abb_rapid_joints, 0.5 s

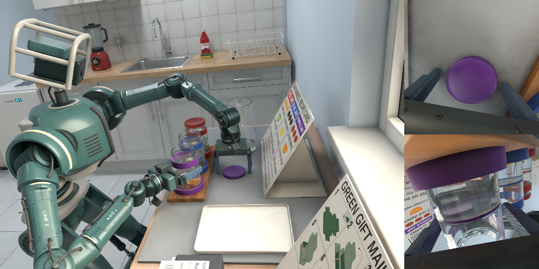R joints 33 49 -62 132 -17 -21 -113, 416 -12 110, 62 79 0, -79 62 0, 104. L joints 101 15 -115 67 -71 74 -42, 562 92 23, 0 0 -100, -100 -1 0, 104. Torso joints 263. Base. Camera 670 -970 637, -18 90 -39, 98 14 -12
T_ROB_R: MoveAbsJ [32.6,49.3,-62.0,132.1,-16.6,-20.6,-113.3], vmax, fine, tool0;
T_ROB_R: g_MoveTo 104.3;
T_ROB_L: MoveAbsJ [100.7,15.0,-115.1,66.9,-71.0,74.3,-42.4], vmax, fine, tool0;
T_ROB_L: g_MoveTo 104.0;
Set_torso [263.4];
Set_base [0.0,0.0,0.0];

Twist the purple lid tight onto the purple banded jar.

T_ROB_R: g_MoveTo 50.3;
T_ROB_L: MoveAbsJ [100.8,15.0,-115.0,67.0,-71.0,74.4,-42.4], vmax, fine, tool0;
T_ROB_L: g_MoveTo 49.1;
